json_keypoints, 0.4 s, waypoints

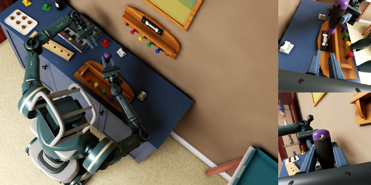R 525 146 208, 52 82 23, 84 -54 2, 36. L 550 268 179, -8 -82 -57, -100 10 0, 20. Base. Camera -149 -333 1671, 39 12 -91, 61 -78 16
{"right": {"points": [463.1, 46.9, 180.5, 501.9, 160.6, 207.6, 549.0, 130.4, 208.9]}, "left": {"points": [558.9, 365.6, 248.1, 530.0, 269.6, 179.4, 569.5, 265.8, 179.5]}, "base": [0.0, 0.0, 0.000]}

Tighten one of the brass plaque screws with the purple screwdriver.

{"right": {"points": [440.7, 64.7, 177.7, 520.0, 151.3, 204.2, 533.5, 136.5, 204.5]}, "left": {"points": [559.1, 365.9, 248.2, 530.3, 269.8, 179.4, 569.8, 266.1, 179.6]}, "base": [0.1, 0.0, 0.000]}
